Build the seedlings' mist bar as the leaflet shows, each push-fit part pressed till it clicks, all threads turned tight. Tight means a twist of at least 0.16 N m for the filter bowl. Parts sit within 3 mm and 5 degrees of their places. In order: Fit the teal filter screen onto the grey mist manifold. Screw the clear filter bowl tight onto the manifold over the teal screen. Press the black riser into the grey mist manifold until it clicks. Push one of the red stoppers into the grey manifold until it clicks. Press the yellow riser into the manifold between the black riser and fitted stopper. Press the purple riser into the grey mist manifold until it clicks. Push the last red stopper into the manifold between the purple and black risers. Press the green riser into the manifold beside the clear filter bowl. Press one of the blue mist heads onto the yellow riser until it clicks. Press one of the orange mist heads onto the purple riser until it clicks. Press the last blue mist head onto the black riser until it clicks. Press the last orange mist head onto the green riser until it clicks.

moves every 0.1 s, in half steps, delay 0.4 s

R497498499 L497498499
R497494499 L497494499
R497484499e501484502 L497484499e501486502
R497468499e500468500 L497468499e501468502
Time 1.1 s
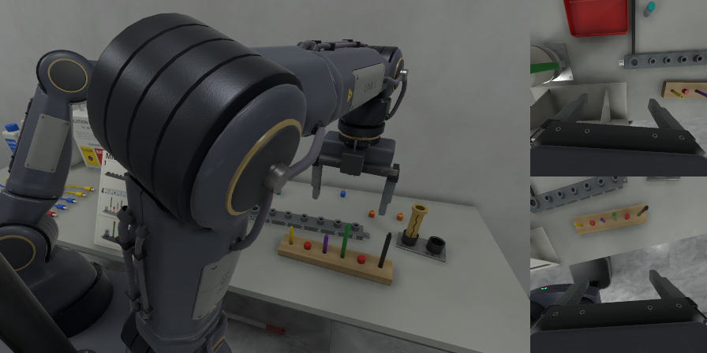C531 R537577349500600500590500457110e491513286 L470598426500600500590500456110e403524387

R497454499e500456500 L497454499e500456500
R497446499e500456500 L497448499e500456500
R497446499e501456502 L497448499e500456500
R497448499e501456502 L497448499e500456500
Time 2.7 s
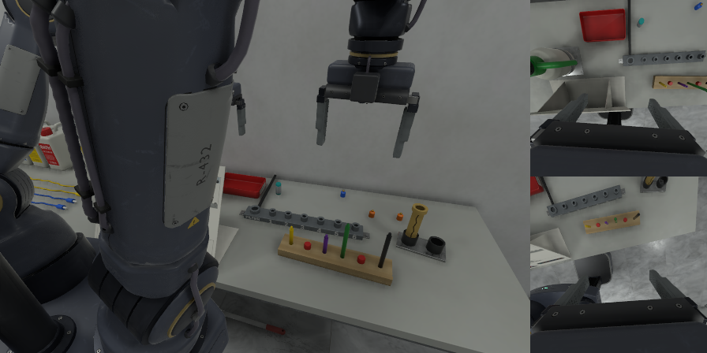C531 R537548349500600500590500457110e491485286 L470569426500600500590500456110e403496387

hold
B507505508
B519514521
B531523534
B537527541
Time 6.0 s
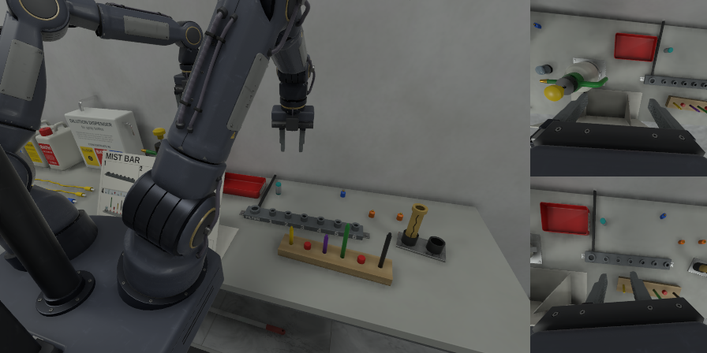C531 R518588429501599513599500489041e500491352 L447569455500600500595500470110e387495406

R485574578510490499500
R485574578510488499500
R485574574508488500500
R486574569508490500500
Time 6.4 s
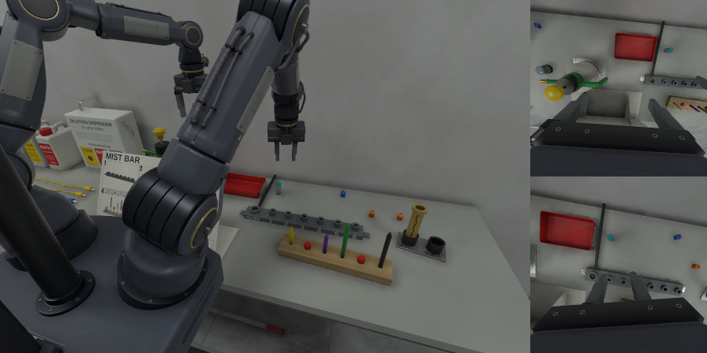C531 R515604445500598519600500497041e504500368 L447569455500600500595500470110e387495406

R487574552508494500500
R492568530506496500500
R498550513
R499530504
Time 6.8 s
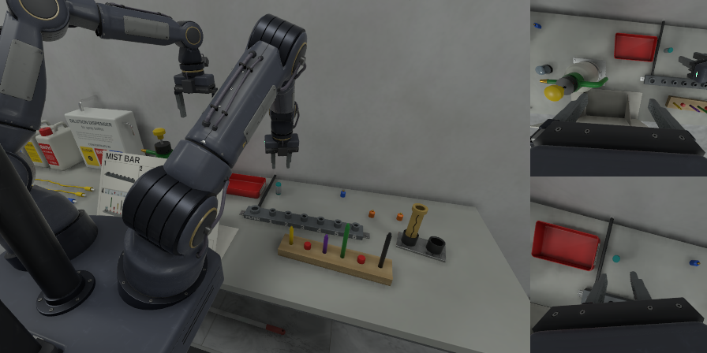C531 R512618459499597524600500504041e506513383 L447569455500600500595500470110e387495406

R498516501
R499508498
R499500498
hold
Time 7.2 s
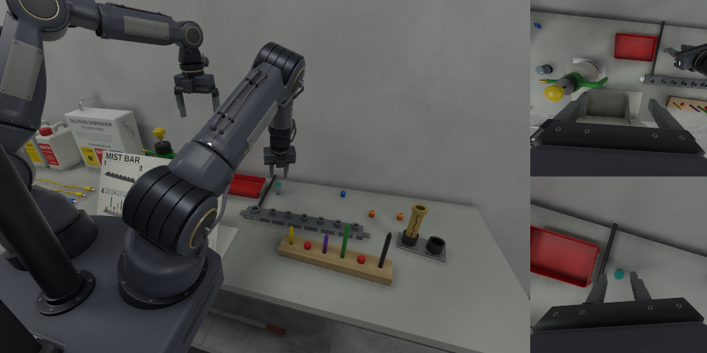C531 R510633468498596528600500507041e506525392 L447569455500600500595500470110e387495406

hold
hold
hold
hold
R497496499
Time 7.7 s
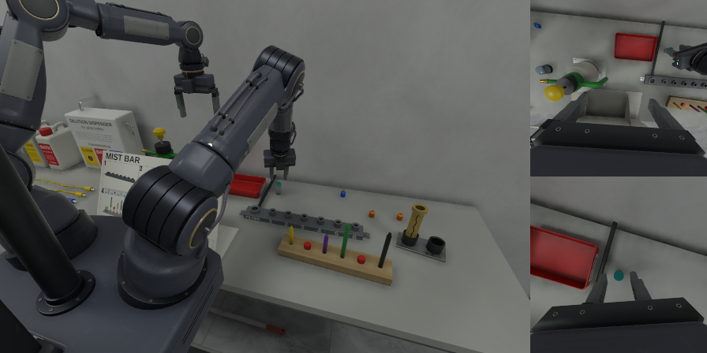C531 R510635468498596528600500507041e506526393 L447569455500600500595500470110e387495406

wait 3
R497514499
R497530499
R499540498
R500538500
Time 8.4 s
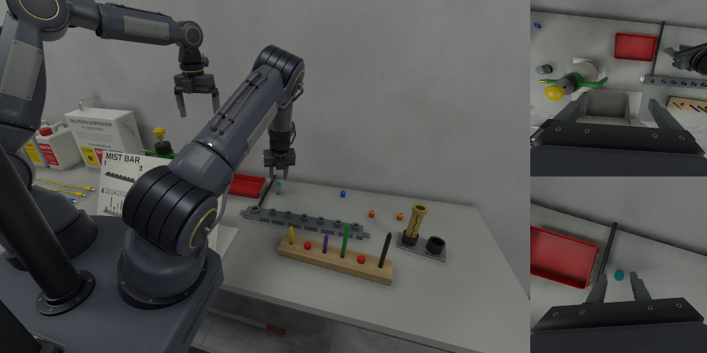C531 R510635468498596528600500507041e506526393 L447569455500600500595500470110e387495406

R498528501
R497518499
hold
hold
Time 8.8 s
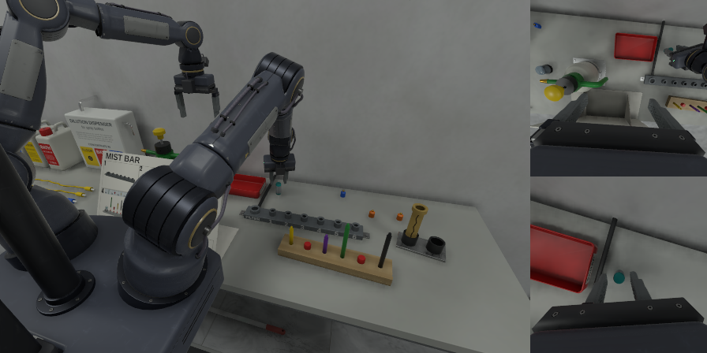C531 R510641468498596528600500507041e507529394 L447569455500600500595500470110e387495406

hold
R497498499498500501477
hold
hold
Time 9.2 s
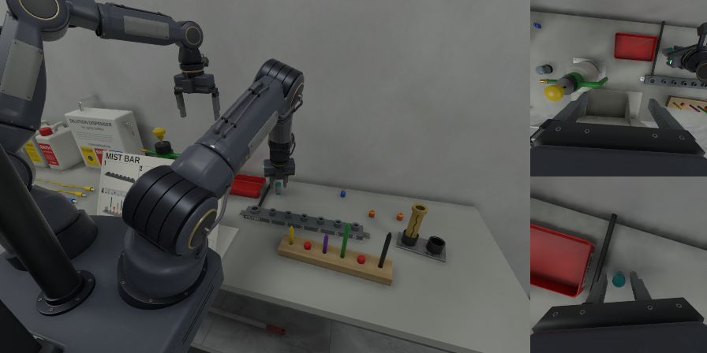C531 R510645468498596528600500507041e507533396 L447569455500600500595500470110e387495406

hold
hold
hold
hold
R499498498502500499496
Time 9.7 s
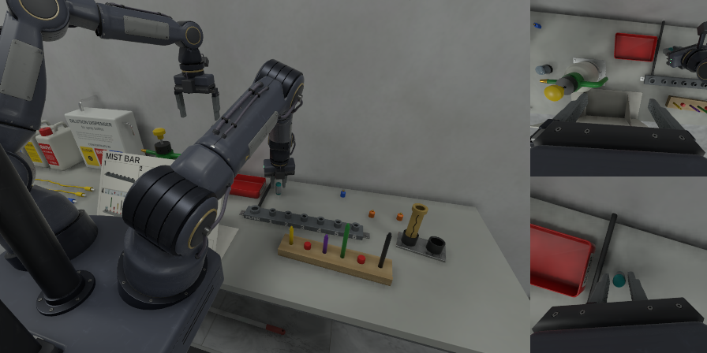C531 R510645468498596527600500507026e507533396 L447569455500600500595500470110e387495406

hold
hold
hold
hold
hold
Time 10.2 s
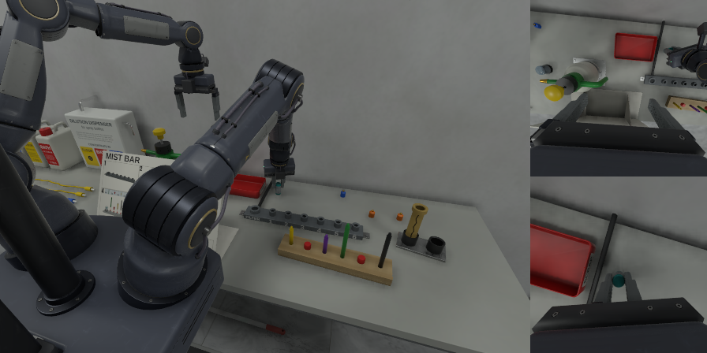C531 R510645468498596527600500507021e507533396 L447569455500600500595500470110e387495406

R497480499
R497460499499500498500
R497434497
R492420488
R480418471
R466424452
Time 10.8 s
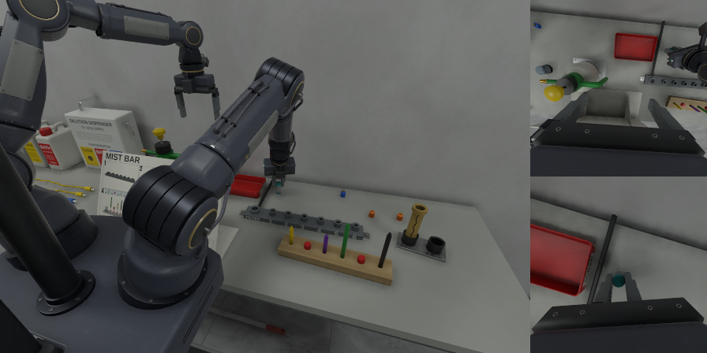C531 R510644468498596528600500507021e507532395 L447569455500600500595500470110e387495406

R458432438
R453438431
R450442428
R453446429
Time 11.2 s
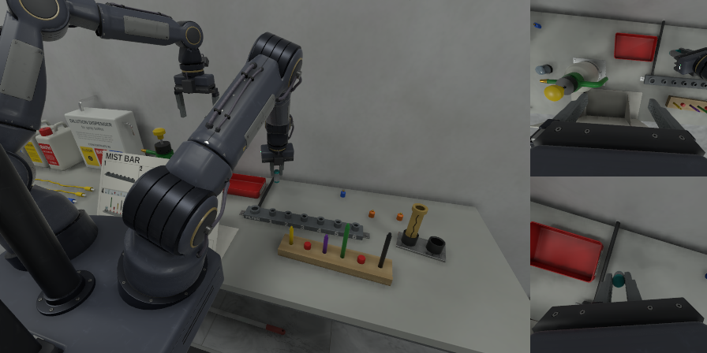C531 R507627464499596528600499507021e505520390 L447569455500600500595500470110e387495406

R452444427
R453450431
R458476440
R469506455
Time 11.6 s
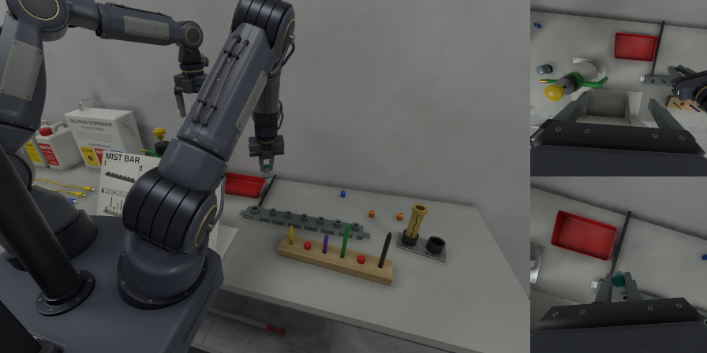C531 R498614449499596528600499507021e500504379 L447569455500600500595500470110e387495406

R482522476
R493522492
R497516497
hold
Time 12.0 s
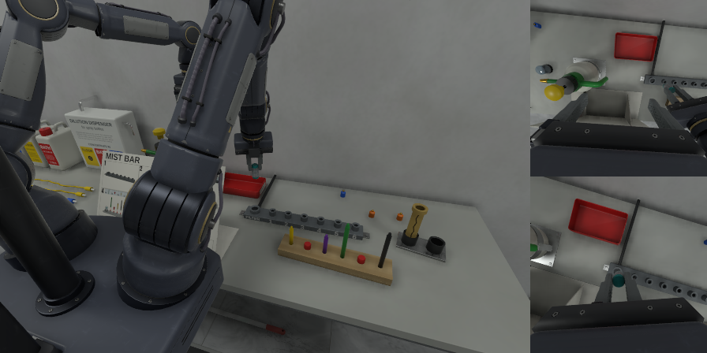C531 R489607436499596527600499507021e494494366 L447569455500600500595500470110e387495406

R499502498
hold
hold
hold
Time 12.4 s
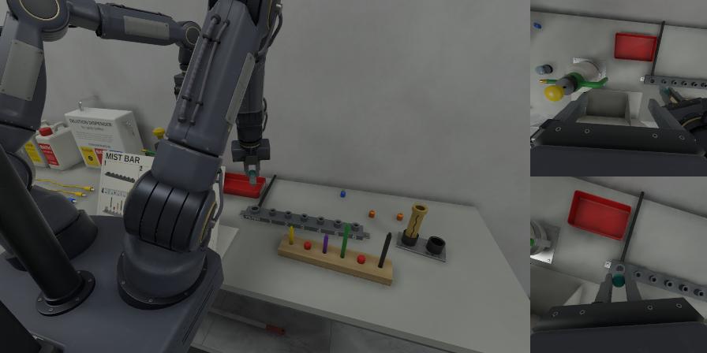C531 R488611434499596527600499507021e493494368 L447569455500600500595500470110e388495406

R497498499
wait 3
R499524498501500502500
R499550498
R499572498
R499580498
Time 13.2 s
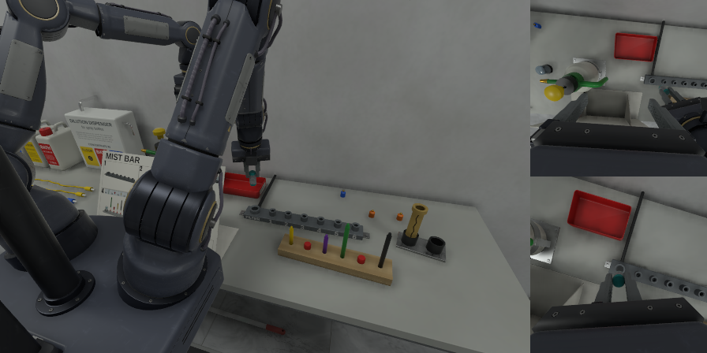C531 R488611434499596527600499507021e493494368 L447569455500600500595500470110e387495406

R499568498
R499548498
R499524498
hold
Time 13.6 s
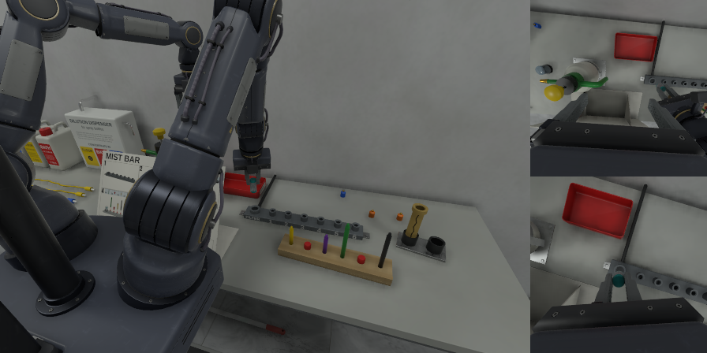C531 R488621434498596527600500507021e494499375 L447569455500600500595500470110e387495406

hold
hold
R498506501
R498516501
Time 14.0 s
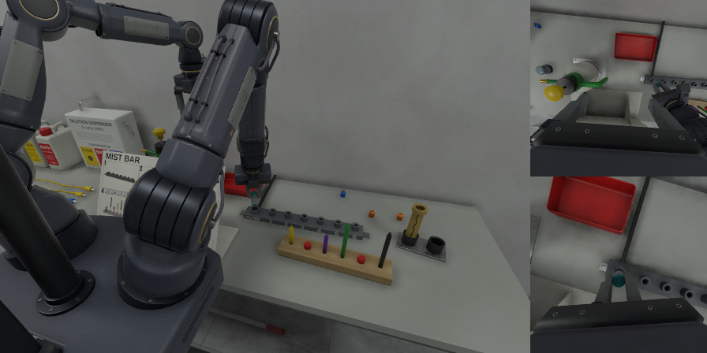C531 R488632434498596527600500507021e493505384 L447569455500600500595500470110e387495406

R497522499
R497522499
R499520498
R499520498
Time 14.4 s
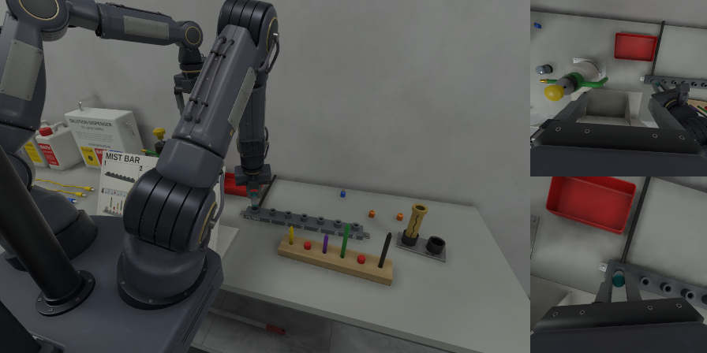C531 R488633434498596527600500507021e493505384 L447569455500600500595500470110e387495406

R499516498
R497512499
R499506498
hold
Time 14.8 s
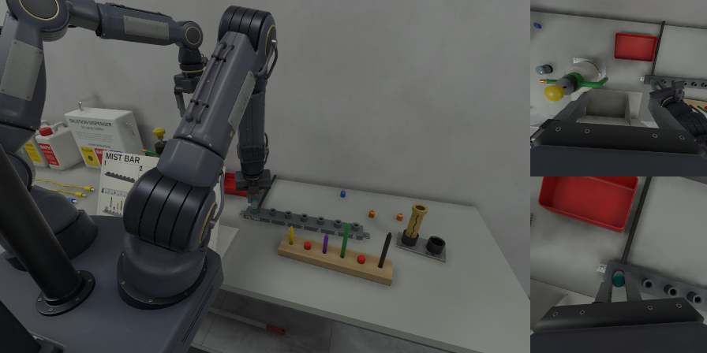C531 R488637434498596527600500507021e492508388 L447569455500600500595500470110e387495406

R499502498
hold
R497500499499500498520
hold
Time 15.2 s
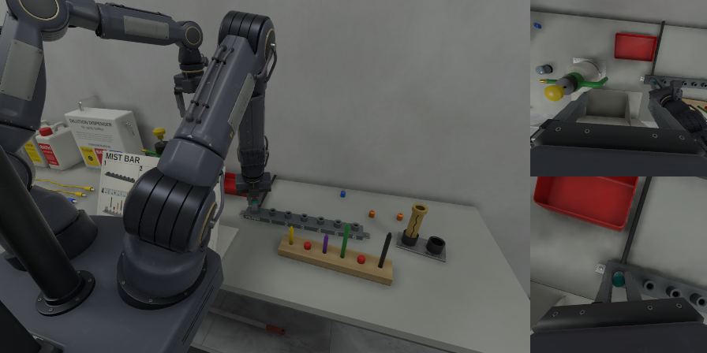C531 R488640434498596528600500507021e492510390 L447569455500600500595500470110e387495406

hold
hold
hold
R499498498
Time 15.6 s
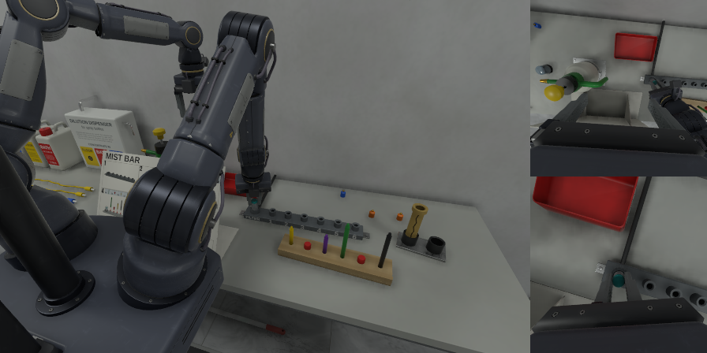C531 R488640434498596527600500507021e492510390 L447569455500600500595500470110e387495406

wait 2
R499476498 L476500503500500500460
R501452497 L450500509500500500460
R512426492498500501500 L424500518500500500460
R528416483494500502500 L408502520500500500460
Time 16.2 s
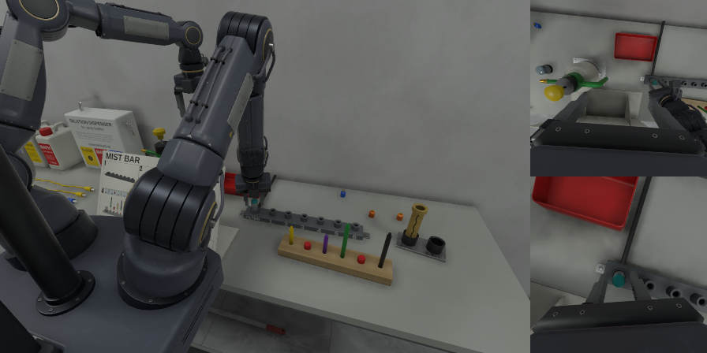C531 R488640434498596527600500507041e491510390 L447569455500600500595500470110e387495406

R558418469492500500500 L395502525500498500471
R575432460489500499500 L391502526
R586438454489500499500 L389502526
R588438454489500499500 L387504527
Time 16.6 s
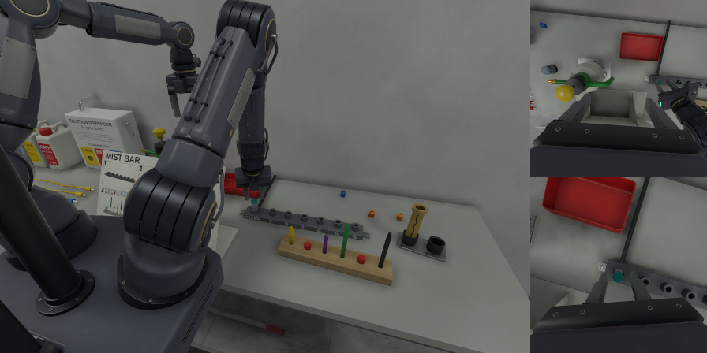C531 R489631434498596527600500507041e493505383 L439569457500600500595500470091e382493406

R589438451487500500500 L387502527
R589438451487500500500 L385504528
R586440454489500499500 L391504526500498500500
R588438454489500497500 L388508524
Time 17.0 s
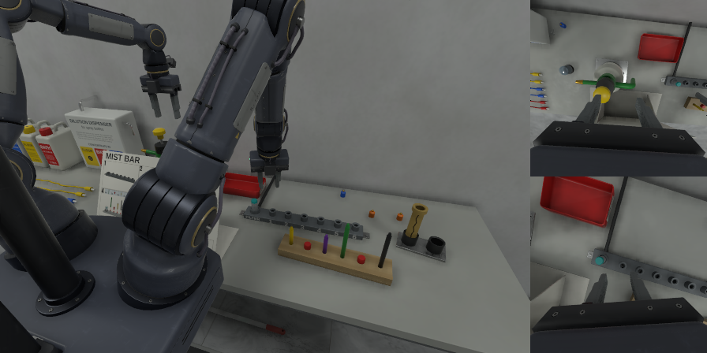C531 R501618428498598521600500507041e503498365 L419570462500600500596500471062e369490403

R586440454487500498500 L398526521
R588440454487500498500 L402548522
R577446459489500499500 L418570519
R566454463491500499500 L426584519
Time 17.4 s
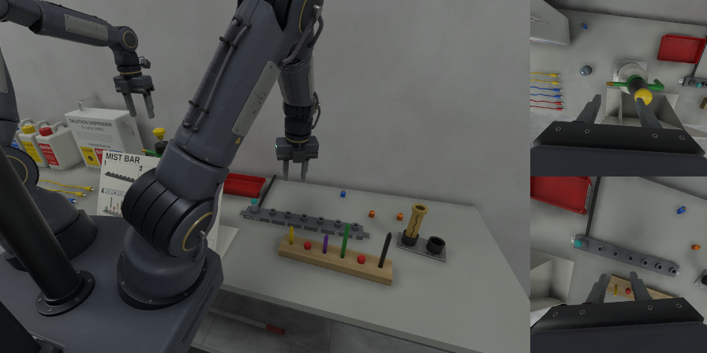C531 R522603417498599512600501507041e506494352 L393571469500600500596500471062e359490401

R546468473 L440592515502498499500
R530478482496502499500 L449596512
R516488491 L456604507
R503496497 L466606506
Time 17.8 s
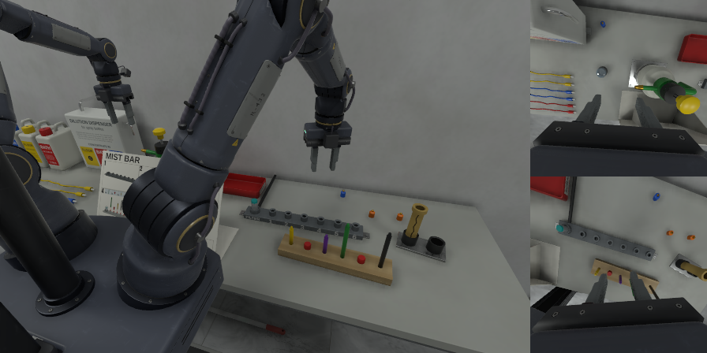C531 R540591408499600503600500508041e507493346 L373581473500600499596500471062e353492404

L472608505
L474606504
L480596502
L488578502501498502500
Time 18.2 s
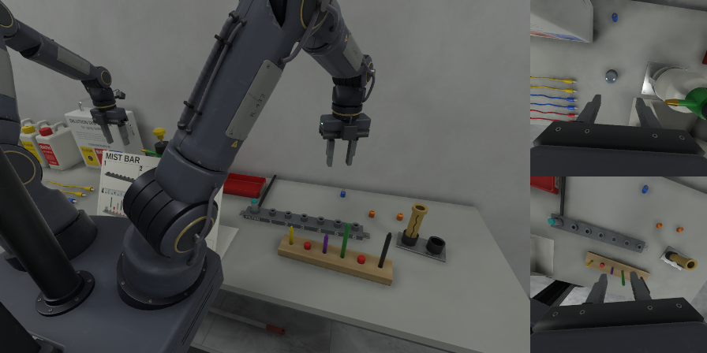C531 R548586404499600500600501507041e507493345 L362601476500600500596499472062e351498412

L496556499
L498536501
L500516500
L499508498
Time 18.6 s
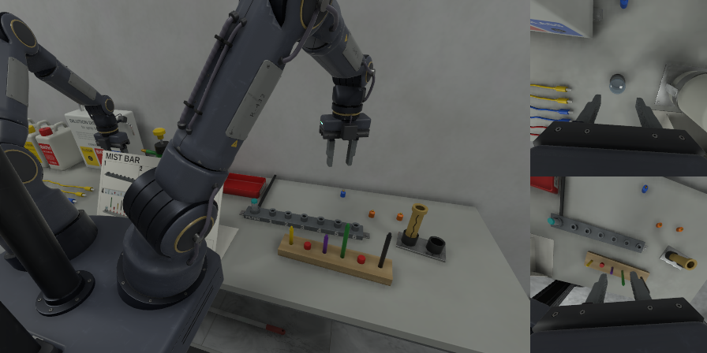C531 R548586404500600500600500507041e507493345 L356624478501600500596499472062e350508423

hold
hold
hold
hold
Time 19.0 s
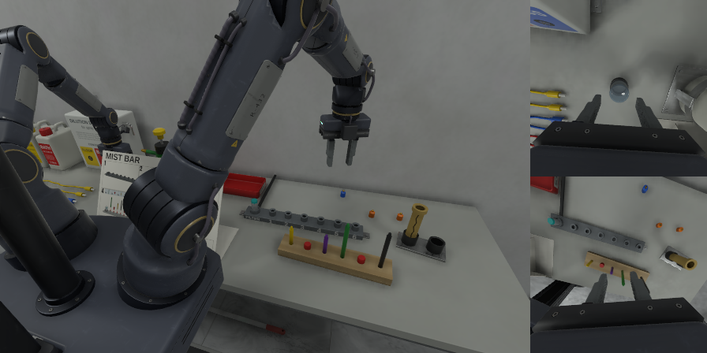C531 R548586404500600500600500507041e507493345 L356633478500600500596500473062e351514428

hold
L499498498
hold
L499498496
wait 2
L500514500
L501532502501500497500
